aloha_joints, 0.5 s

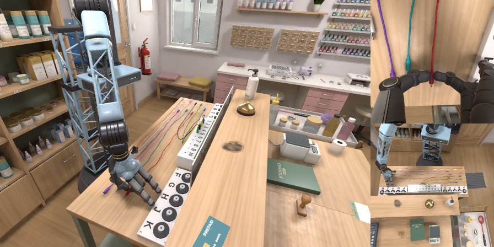R joints 32 53 -1 90 8 34 -54, 705 -392 26, 8 3 -100, 96 25 9, 4, tips 0 -15 158, 30 112 167, 0 12 160, -30 113 167. Torso joints 591. Camera 1168 -727 682, -46 72 -52, 83 56 4
[0.562, 0.932, -0.015, 1.562, 0.146, 0.597, -0.945, 0.03, 0.000, -0.015, 0.158, 0.030, 0.112, 0.167, 0.000, 0.012, 0.160, -0.030, 0.113, 0.167, 0.591]

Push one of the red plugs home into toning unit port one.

[0.607, 0.782, 0.134, 1.633, -0.012, 0.756, -1.322, 0.00, 0.000, -0.008, 0.154, 0.030, 0.098, 0.175, 0.000, 0.001, 0.154, -0.030, 0.110, 0.169, 0.591]
